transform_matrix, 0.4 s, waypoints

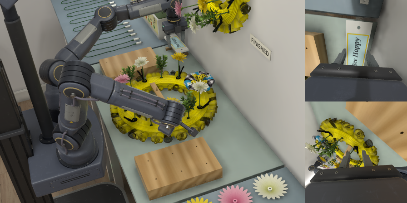R 409 -269 104, 19 64 -74, -73 -41 -54, 37. L 650 333 53, 0 0 -100, 100 3 0, 59. Base. Camera 59 -1425 1136, 19 77 -61, 94 -31 -10
right matrix: 0.652 -0.735 0.188 0.409 -0.648 -0.410 0.642 -0.269 -0.395 -0.540 -0.743 0.104; gripper: 0.037
left matrix: -0.025 1.000 -0.004 0.650 1.000 0.025 -0.001 0.333 -0.001 -0.004 -1.000 0.053; gripper: 0.059
base: 0.000 0.000 0.000

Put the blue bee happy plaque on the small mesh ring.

right matrix: 0.651 -0.735 0.191 0.409 -0.649 -0.408 0.643 -0.270 -0.394 -0.542 -0.742 0.104
left matrix: -0.251 0.968 -0.004 0.617 0.968 0.251 -0.002 0.299 -0.001 -0.004 -1.000 0.113; gripper: 0.050
base: 0.001 0.000 -0.001
